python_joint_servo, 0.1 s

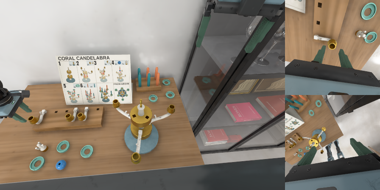R joints 139 46 -96 100 -64 104 -104, 430 -240 502, 0 -1 -100, -33 -94 1, 110. L joints 88 63 -89 71 -94 71 -81, 506 524 139, 5 1 -100, -100 0 -5, 44. Torso joints 485. Base. Camera 133 -6 664, 65 -5 -75, -8 -100 0
right.servo_j([2.422, 0.797, -1.671, 1.744, -1.113, 1.819, -1.824])
right.gripper.move(0.110)
left.servo_j([1.533, 1.103, -1.550, 1.244, -1.636, 1.243, -1.416])
left.gripper.move(0.044)
torso.move(0.485)
base.move(0.000, 0.000, 0.000)

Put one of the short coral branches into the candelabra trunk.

left.servo_j([1.503, 1.073, -1.552, 1.201, -1.635, 1.210, -1.429])
